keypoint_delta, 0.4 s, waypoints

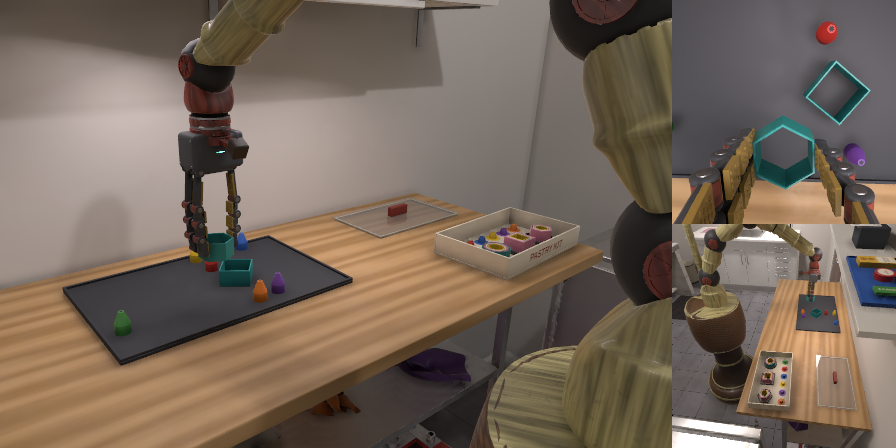R -196 325 840, -1 100 -1, 72 1 70, 51. Base. Camera 446, 1 33 94, 100 -2 0

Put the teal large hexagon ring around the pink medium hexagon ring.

R638500564500500518503499484
